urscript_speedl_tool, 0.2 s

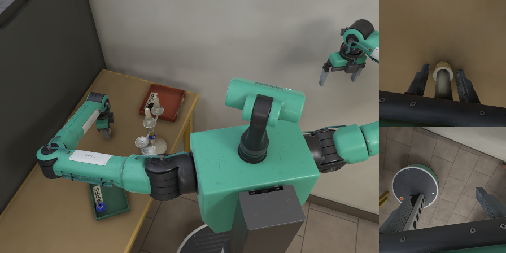R 520 976 919, 0 100 0, 98 0 17, 110. L -391 1373 986, 0 100 0, -6 0 100, 45. Base. Camera 2207, -1 81 59, 100 1 0

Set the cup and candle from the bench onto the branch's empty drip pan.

speedl(in_tool([0.000, 0.000, 0.000, 0.00, 0.00, 0.00]), a=5) # right
rq_move(0) # right
speedl(in_tool([0.006, 0.005, 0.001, 0.00, 0.00, 0.00]), a=5) # left
rq_move(242) # left
set_base([0.000, 0.000, 0.00])
